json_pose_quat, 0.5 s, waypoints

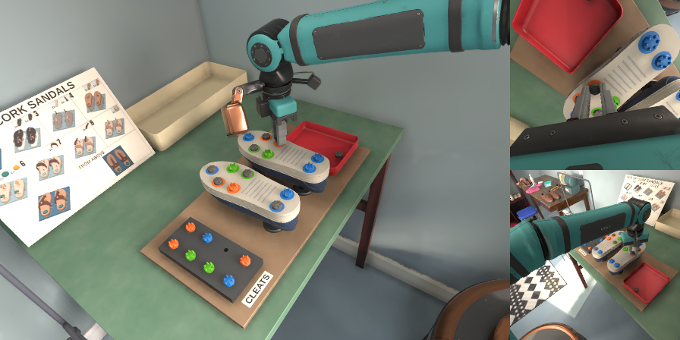R 752 164 124, 0 0 -100, -93 37 0, 19. Camera 280 603 610, 59 -44 -67, -67 -74 -10
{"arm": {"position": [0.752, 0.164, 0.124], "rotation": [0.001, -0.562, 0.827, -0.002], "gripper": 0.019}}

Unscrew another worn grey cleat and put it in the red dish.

{"arm": {"position": [0.754, 0.160, 0.143], "rotation": [0.001, -0.538, 0.843, -0.002], "gripper": 0.000}}
